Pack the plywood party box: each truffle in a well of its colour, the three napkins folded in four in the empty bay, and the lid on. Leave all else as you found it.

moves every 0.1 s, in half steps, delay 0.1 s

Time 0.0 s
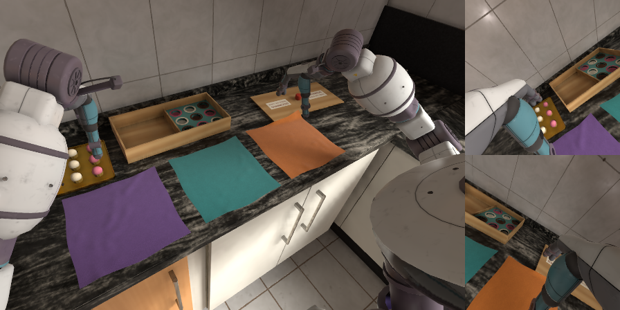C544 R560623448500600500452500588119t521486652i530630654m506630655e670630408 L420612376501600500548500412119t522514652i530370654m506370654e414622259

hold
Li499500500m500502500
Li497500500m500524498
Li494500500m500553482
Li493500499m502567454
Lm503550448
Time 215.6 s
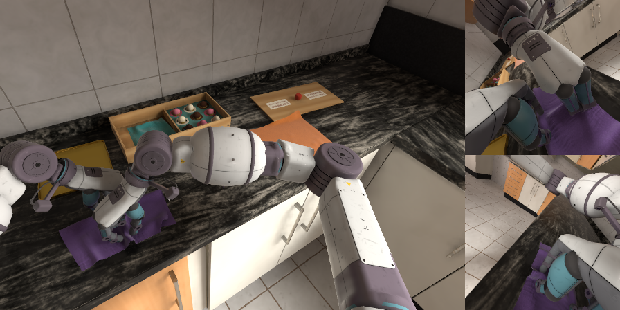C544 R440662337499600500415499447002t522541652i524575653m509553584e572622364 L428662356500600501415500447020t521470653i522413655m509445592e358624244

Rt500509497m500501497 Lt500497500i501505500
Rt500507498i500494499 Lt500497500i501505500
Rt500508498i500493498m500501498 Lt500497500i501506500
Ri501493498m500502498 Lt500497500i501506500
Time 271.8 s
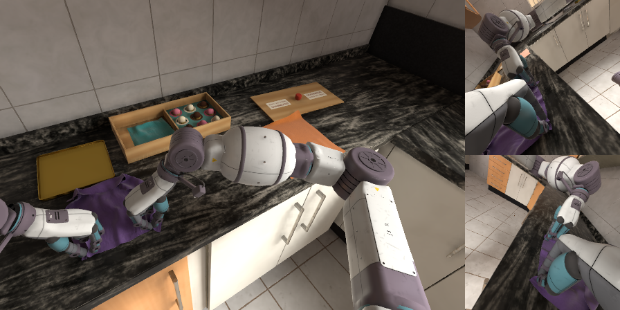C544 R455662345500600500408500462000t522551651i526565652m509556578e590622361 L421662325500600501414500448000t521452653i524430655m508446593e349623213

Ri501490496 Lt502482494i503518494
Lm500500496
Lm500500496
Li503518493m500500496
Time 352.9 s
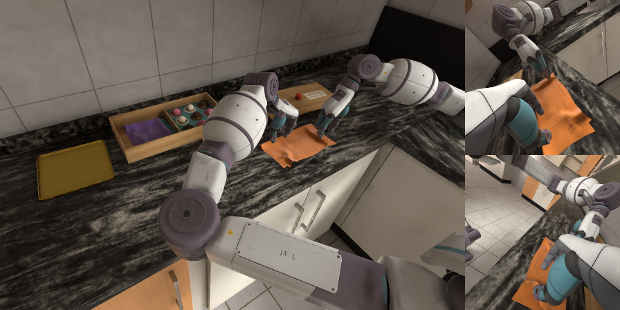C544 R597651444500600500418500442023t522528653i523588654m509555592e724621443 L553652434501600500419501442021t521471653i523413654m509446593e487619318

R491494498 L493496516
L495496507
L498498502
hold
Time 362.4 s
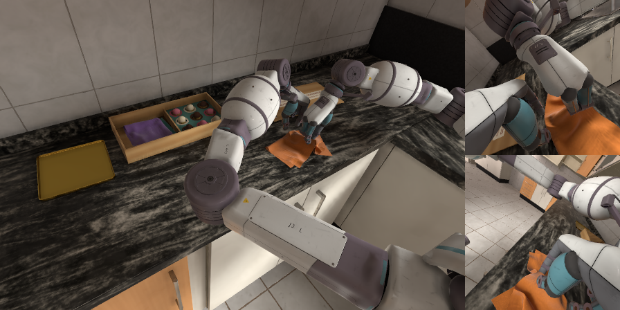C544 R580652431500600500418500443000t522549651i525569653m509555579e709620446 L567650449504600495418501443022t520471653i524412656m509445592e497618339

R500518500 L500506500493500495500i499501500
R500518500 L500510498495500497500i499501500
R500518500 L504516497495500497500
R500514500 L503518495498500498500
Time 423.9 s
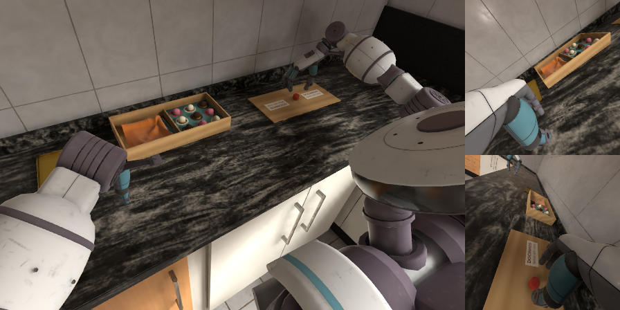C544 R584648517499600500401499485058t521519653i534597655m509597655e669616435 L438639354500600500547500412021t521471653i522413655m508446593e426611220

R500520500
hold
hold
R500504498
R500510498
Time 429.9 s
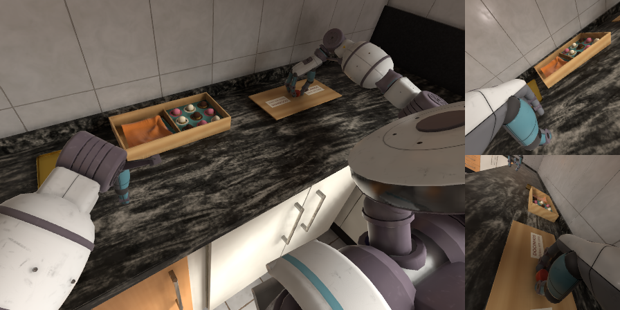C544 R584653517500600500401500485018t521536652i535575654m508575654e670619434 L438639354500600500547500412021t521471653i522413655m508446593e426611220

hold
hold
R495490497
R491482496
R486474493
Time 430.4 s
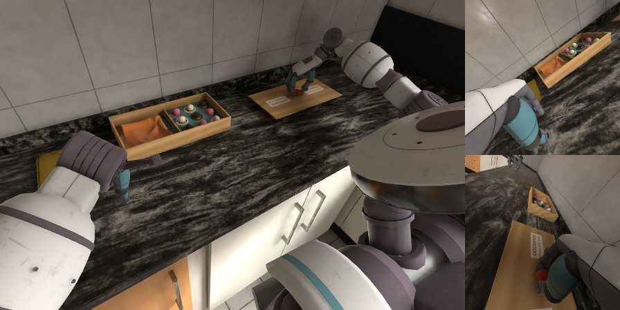C544 R583652517500600500401500485018t521536652i535575654m508575654e670619434 L438639354500600500547500412021t521471653i522413655m508446593e426611220

R484470491
R482468491
R482466491500500502500
R482466491
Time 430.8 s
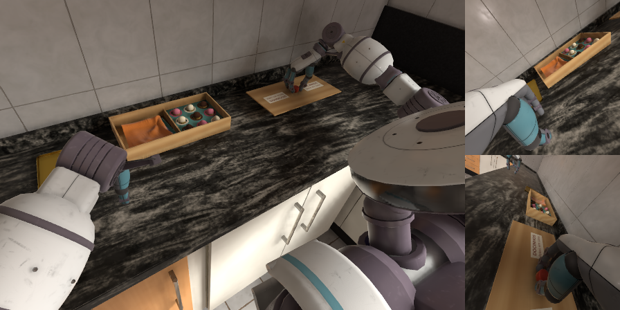C544 R580647515500600500401500485018t521536652i535575654m508575654e668617435 L438639354500600500547500412021t521471653i522413655m508446593e426611220

R484466491
R486470491
R486474493
R491480494502502502500
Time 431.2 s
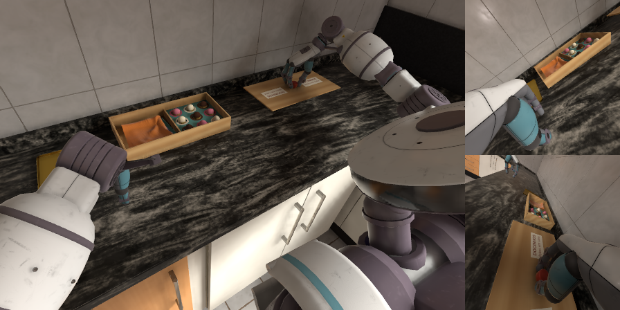C544 R576641513499600500401499485018t521536652i535575654m508575654e667615435 L438639354500600500547500412021t521471653i522413655m508446593e426611220

R493486495
R498492498500500500500
hold
R500496500
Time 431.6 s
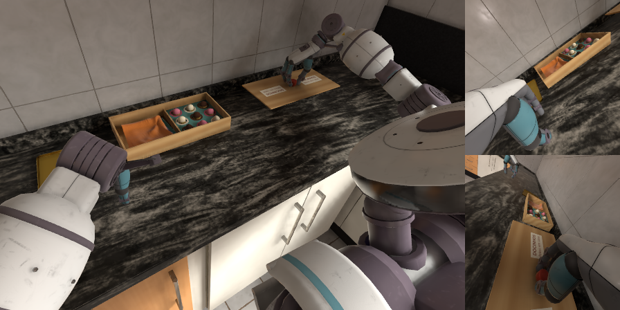C544 R575639513499600501401499486018t521536652i535575654m508575654e667614436 L438639354500600500547500412021t521471653i522413655m508446593e426611220

hold
Ri496482494m500485494
hold
R495498497
R484498491
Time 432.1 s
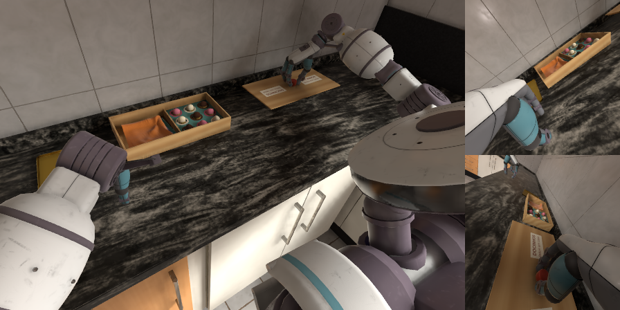C544 R575638513499600501401499486018t521536652i534575655m508575654e666614436 L438639354500600500547500412021t521471653i522413655m508446593e426611220

R468496484
R456496476
R448496474e488494502
R445496472
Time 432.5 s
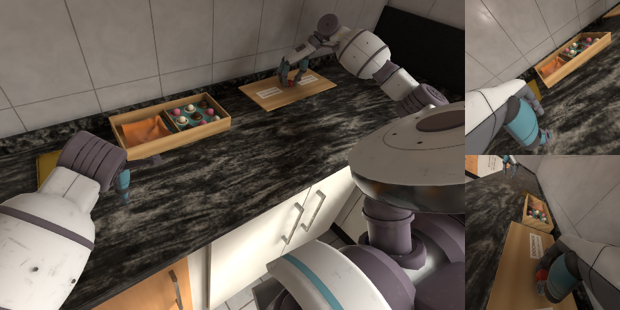C544 R569639510499600501401499486018t521536652i534575655m508576655e665614436 L438639354500600500547500412021t521471653i522413655m508446593e426611220

R445494472
R448498474
R448496474
R447496472
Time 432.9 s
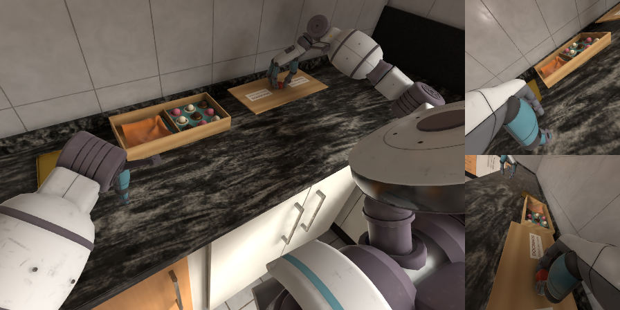C544 R558638504499600501401499486018t521536652i534575655m508576655e661613437 L438639354500600500547500412021t521471653i522413655m508446593e426611220

R447496472
R448496474t503531489i496481492
R448496474
R448496474
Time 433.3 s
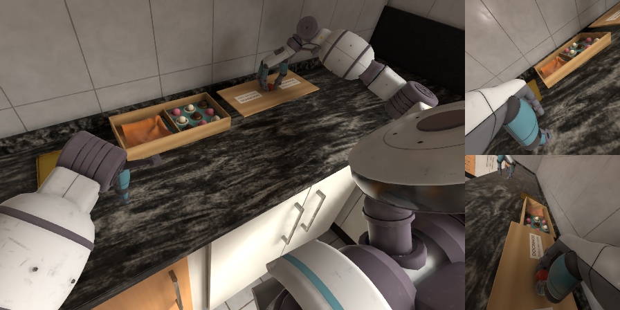C544 R546638499499600501401499486018t521536652i534575655m508576655e656614439 L438639354500600500547500412021t521471653i522413655m508446593e426611220

R448496474
R447494472
R447496472
R448496474
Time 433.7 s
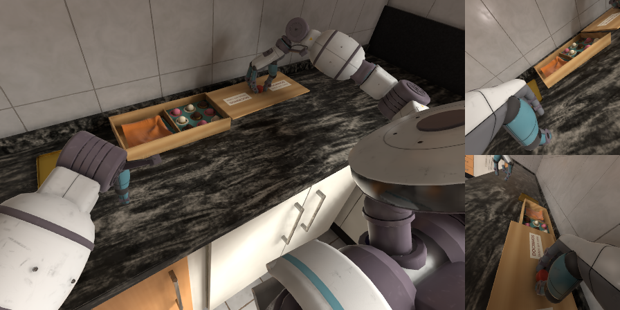C544 R535638493499600501401499486018t520536652i534574654m508575655e650613440 L438639354500600500547500412021t521471653i522413655m508446593e426611220

R448496474
R448494474e472490504
R445496472
R447496472
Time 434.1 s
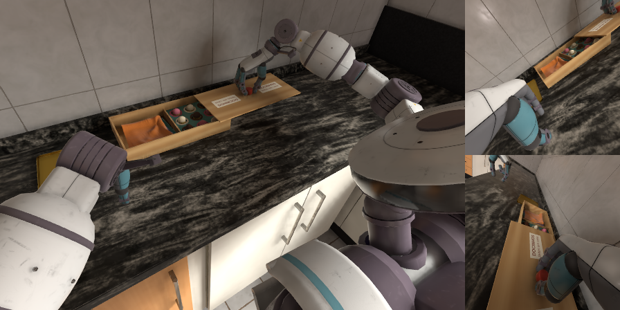C544 R523638487499600501401499485018t520536652i534574654m508575655e643613441 L438639354500600500547500412021t521471653i522413655m508446593e426611220

R447496472
R448496474
R448496474
R448496474
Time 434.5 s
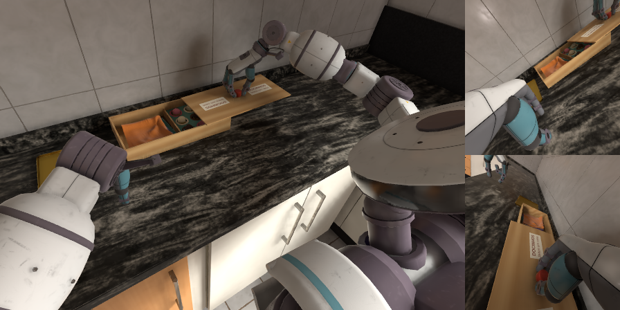C544 R512638482499600501401499485018t520536652i534574654m508575655e636612442 L438639354500600500547500412021t521471653i522413655m508446593e426611220

R448496474
R448496474
R448496474
R447496472
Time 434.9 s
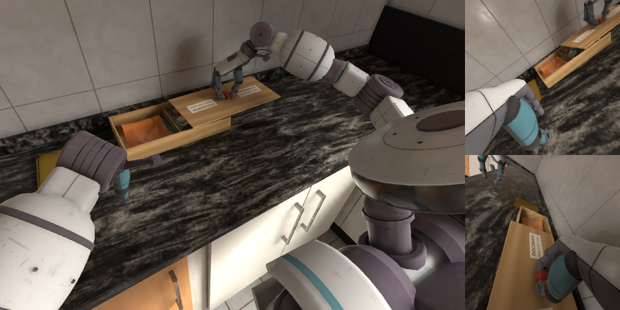C544 R501638476499600501401499486018t520536652i534574654m508575655e627611442 L438639354500600500547500412021t521471653i522413655m508446593e426611220

R447496472
R448496474t505532489m500485493
R448494474
R448494474
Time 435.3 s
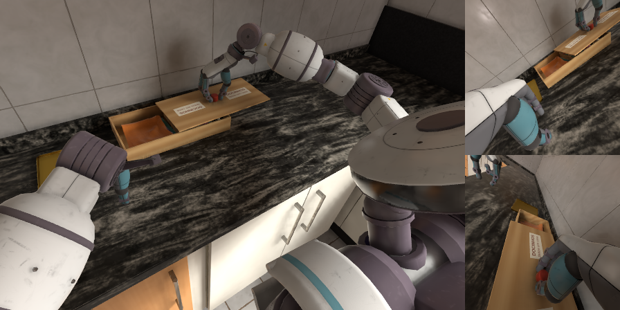C544 R489638471499600500401499486018t520536652i534574654m509575655e618610442 L438639354500600500547500412021t521471653i522413655m508446593e426611220

R447496472
R448496474
R448496474
R448496474
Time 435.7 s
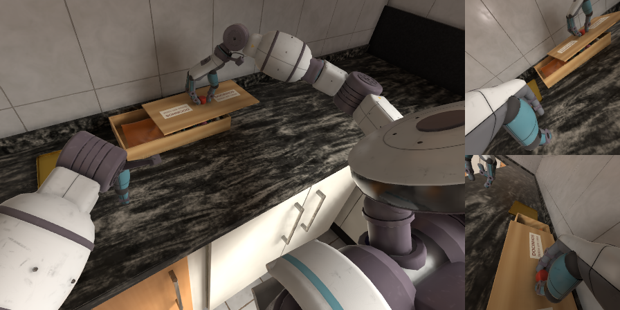C544 R478638465499600500401499485018t521536653i534574654m509575655e609609441 L438639354500600500547500412021t521471653i522413655m508446593e426611220

R447496472
R447496472e459486490
R447496472
R448496474
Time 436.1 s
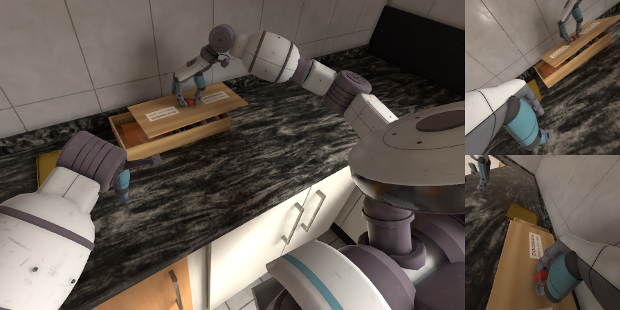C544 R466637459499600500401499485018t521536653i534574654m509575655e599607439 L438639354500600500547500412021t521471653i522413655m508446593e426611220

R452498475
R459504480
R468506484
R477504486
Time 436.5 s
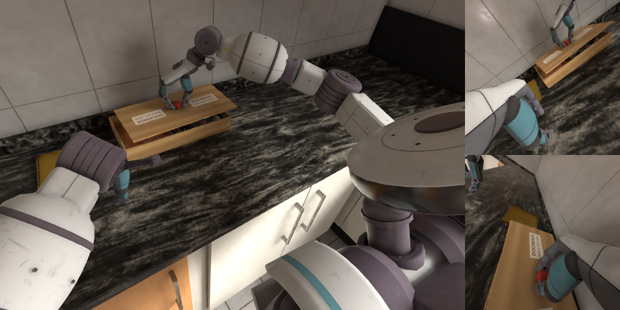C544 R456638454499600501401499486018t521536653i534574654m509575655e590607436 L438639354500600500547500412021t521471653i522413655m508446593e426611220

R488502492
hold
hold
hold
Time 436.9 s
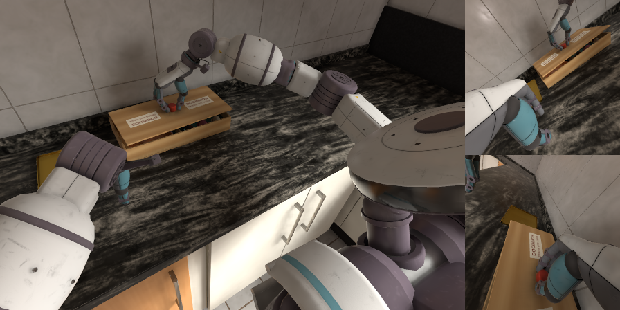C544 R453639452499600501401499486018t521536653i534574654m509575655e587607435 L438639354500600500547500412021t521471653i522413655m508446593e426611220

R500496498
R500498498
R500498498500502500500
R500500498
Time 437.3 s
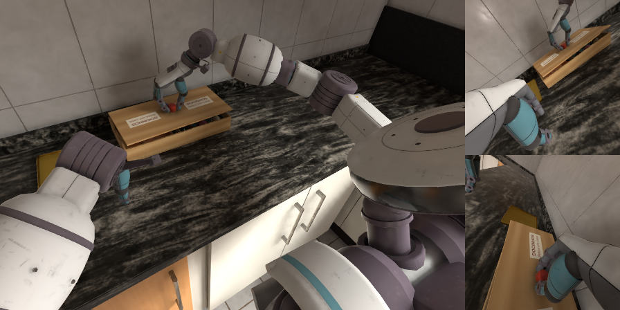C544 R453639452499600501401499486018t521536653i534574654m509575655e587607435 L438639354500600500547500412021t521471653i522413655m508446593e426611220

R497502496500504500500t506532488
R495504495500504500500
R495504495500504502500
R497504495
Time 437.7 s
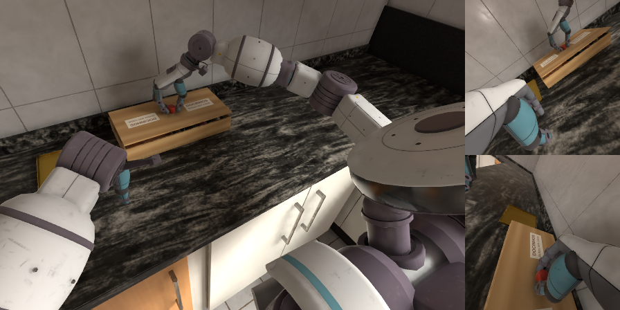C544 R452641451499600501401499488019t521536653i534574654m509575654e587607435 L438639354500600500547500412021t521471653i522413655m508446593e426611220

R499502496500502500500
R499500496
R500498498500502500500
hold
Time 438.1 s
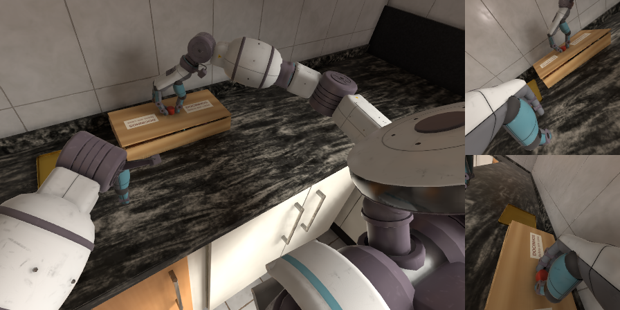C544 R451642451498600501401498490019t521536653i534574654m509575654e587608435 L438639354500600500547500412021t521471653i522413655m508446593e426611220

hold
hold
hold
hold
hold
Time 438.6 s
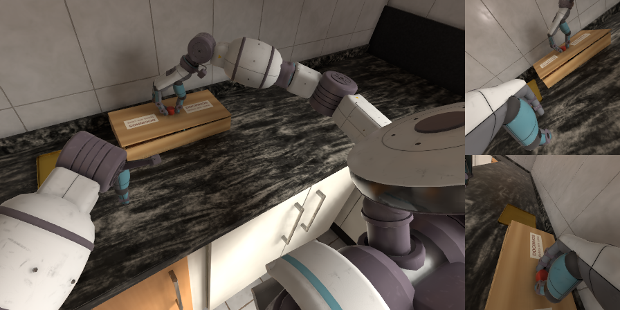C544 R451642451498600501400498490019t522536653i534574654m509575654e587608435 L438639354500600500547500412021t521471653i522413655m508446593e426611220

R500496500500498500500
hold
R500498498
hold
R502498498502498500500
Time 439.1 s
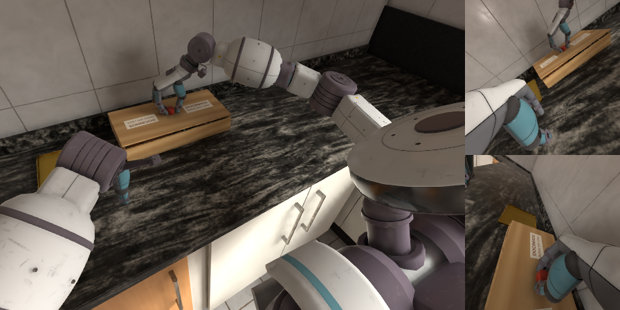C544 R451642451498600501401498489019t522536653i534574654m509575654e587608435 L438639354500600500547500412021t521471653i522413655m508446593e426611220

hold
R502496500500498500500
hold
R500498500
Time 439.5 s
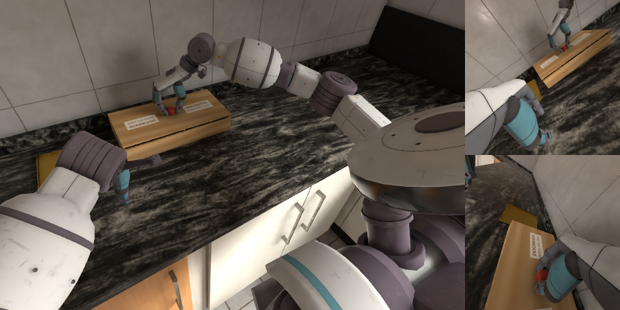C544 R451642451498600501401498488019t522536653i534574654m509575654e587608435 L438639354500600500547500412021t521471653i522413655m508446593e426611220

hold
R500498500500498500500
hold
hold
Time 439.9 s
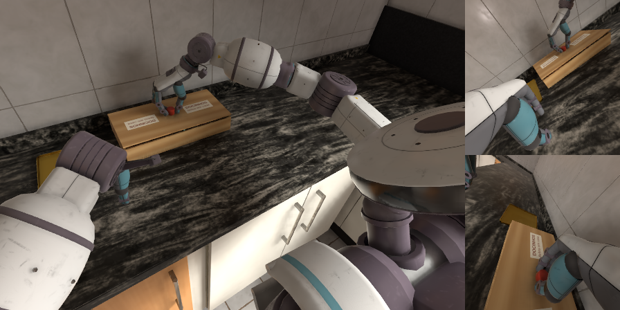C544 R451642451498600501401498487019t522536653i534575654m509575654e587608435 L438639354500600500547500412021t521471653i522413655m508446593e426611220

hold
hold
R502498498
R502502498
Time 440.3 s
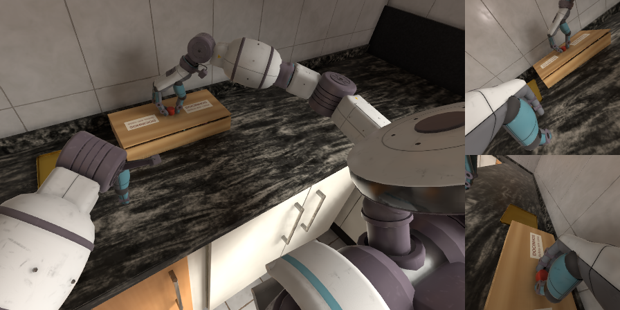C544 R451642451498600501401498487019t522536653i534574654m509575654e587608435 L438639354500600500547500412021t521471653i522413655m508446593e426611220

R502504500
R500504500
R500502500
R500502500
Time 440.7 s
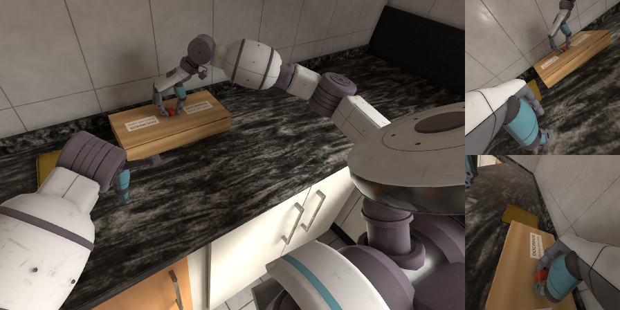C544 R451643451498600501401498487019t522536653i534574654m509575654e587609435 L438639354500600500547500412021t521471653i522413655m508446593e426611220

R502502500
hold
hold
R500498500
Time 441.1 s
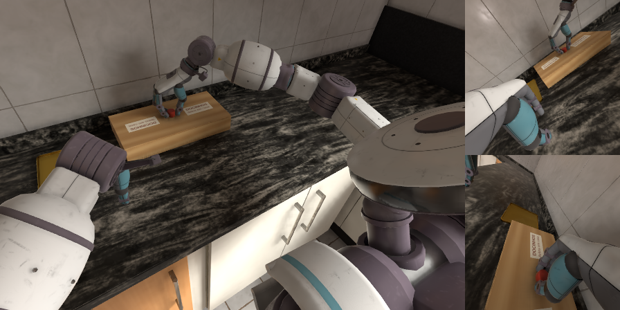C544 R452644451498600501401498487019t522536653i534574654m509575654e587609435 L438639354500600500547500412021t521471653i522413655m508446593e426611220

hold
hold
R500500498
hold
R500502498
R500504500
R500506500
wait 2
R500508500t502517496i498490497m499492497
Rt500499500i500499500m500499500
R500506500i500501500m500501500
hold
